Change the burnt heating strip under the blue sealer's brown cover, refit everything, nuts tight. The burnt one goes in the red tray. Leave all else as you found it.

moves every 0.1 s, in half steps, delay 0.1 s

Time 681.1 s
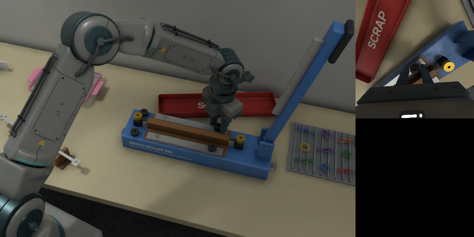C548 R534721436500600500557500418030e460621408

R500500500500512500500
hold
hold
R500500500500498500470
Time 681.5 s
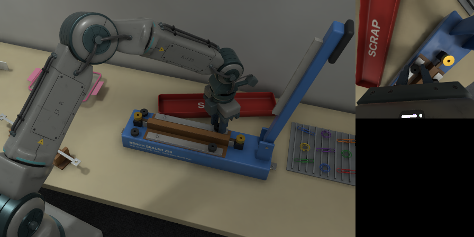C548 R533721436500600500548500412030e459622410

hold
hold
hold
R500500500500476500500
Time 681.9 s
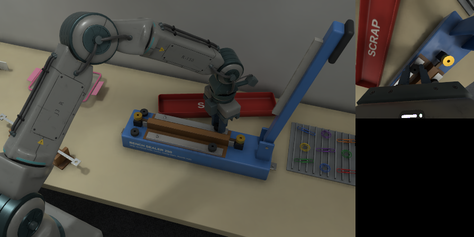C548 R534721436500600500549500413024e459622410

R500500500500432500500
R500500500500400500500
R500500500500390500500
R500500500498388499500
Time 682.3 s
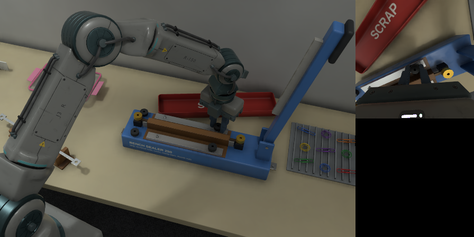C548 R533721436500600500586500449024e461620407

R501500498498388499500
R501500498498388499500
R501500498498388499500
R501500498498388499500
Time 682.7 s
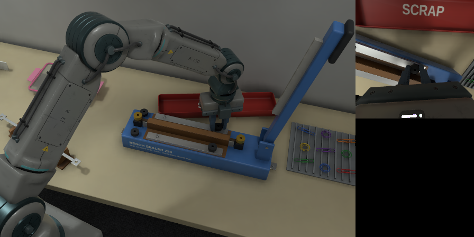C548 R533721436500600500598500518024e465618401

R503498499498388499500
R503498499498386499500
R503498499498386499500
R503498499497388501500
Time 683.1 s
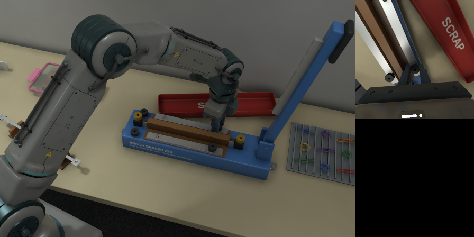C548 R533721436500600500544500590024e469616395

R502498501497388501500
R502498501498388499500e525500470
R502498501498388499500
R504500502498388499500
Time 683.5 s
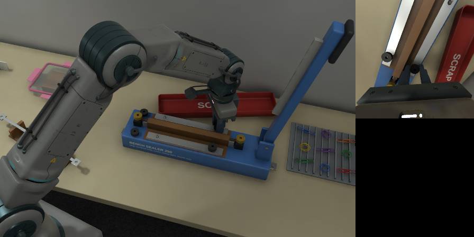C548 R533721436500600500473500596024e474616389

R504500502498388499500
R504500502498388499500
R504500502498388499500
R502500501498388499500
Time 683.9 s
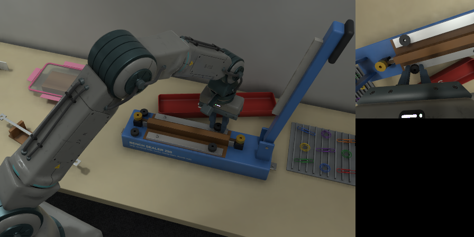C548 R533721435499600500407499537024e479616383

R502500501498388499500
R502500501498388499500
R502500501500388500500
R501500503500388500500
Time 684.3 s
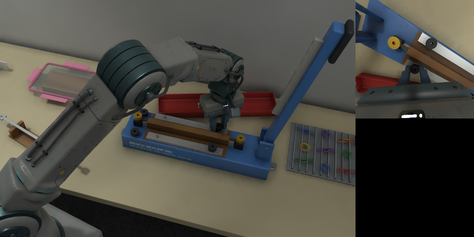C548 R533721435500600500410500457024e483618378

R501500503498388499500e527514471
R499500502497388501500
R499500502499388502500
R500500500499388502500
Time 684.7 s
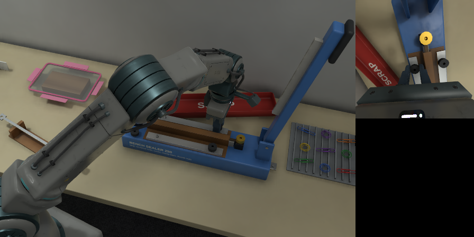C548 R533721436500600500470500404024e488620372

R500500500497388501500
R500500500497386501500
R500500500497386501500
R500500500497412501500
